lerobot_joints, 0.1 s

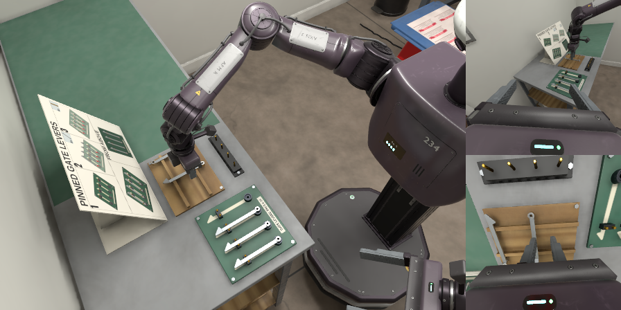R joints 116 41 -132 75 -70 24 119, 576 -343 60, 3 1 -100, -5 100 0, 28. L joints 15 60 29 140 -72 10 -101, 434 175 308, 62 -70 -36, -78 -56 -28, 110. Torso joints 617. Base. Camera 661 210 951, -21 -50 -84, -87 48 -7
{"right_j1.pos": 116.5, "right_j2.pos": 41.2, "right_j3.pos": -131.7, "right_j4.pos": 75.4, "right_j5.pos": -70.1, "right_j6.pos": 24.1, "right_j7.pos": 118.6, "right_grip.pos": 25, "left_j1.pos": 14.7, "left_j2.pos": 59.7, "left_j3.pos": 29.3, "left_j4.pos": 139.6, "left_j5.pos": -71.9, "left_j6.pos": 10.2, "left_j7.pos": -101.0, "left_grip.pos": 100, "t1.pos": 616.8, "forward.pos": 0.0, "left.pos": 0.0, "turn_left.pos": 0.0}

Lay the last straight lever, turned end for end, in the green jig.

{"right_j1.pos": 114.9, "right_j2.pos": 44.3, "right_j3.pos": -131.3, "right_j4.pos": 69.1, "right_j5.pos": -69.8, "right_j6.pos": 22.9, "right_j7.pos": 110.0, "right_grip.pos": 25, "left_j1.pos": 14.9, "left_j2.pos": 59.9, "left_j3.pos": 29.3, "left_j4.pos": 139.6, "left_j5.pos": -71.9, "left_j6.pos": 10.3, "left_j7.pos": -100.9, "left_grip.pos": 100, "t1.pos": 616.3, "forward.pos": 0.0, "left.pos": 0.0, "turn_left.pos": 0.0}
